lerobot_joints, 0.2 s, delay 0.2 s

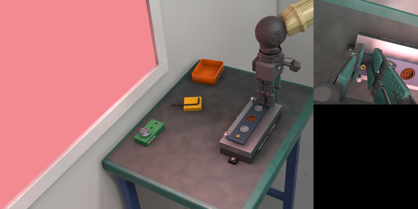R joints 135 29 50 105 126 70 47, 704 -92 888, 0 0 -100, -14 99 0, 18. Torso joints 403. Camera 120 808 1746, 61 -48 -62, -69 -71 -13
{"j1.pos": 135.1, "j2.pos": 29.1, "j3.pos": 49.8, "j4.pos": 104.8, "j5.pos": 125.9, "j6.pos": 69.9, "j7.pos": 46.7, "grip.pos": 16, "t1.pos": 402.8}

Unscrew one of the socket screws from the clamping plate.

{"j1.pos": 141.2, "j2.pos": 22.1, "j3.pos": 40.4, "j4.pos": 103.9, "j5.pos": 135.3, "j6.pos": 63.1, "j7.pos": 93.2, "grip.pos": 16, "t1.pos": 402.5}
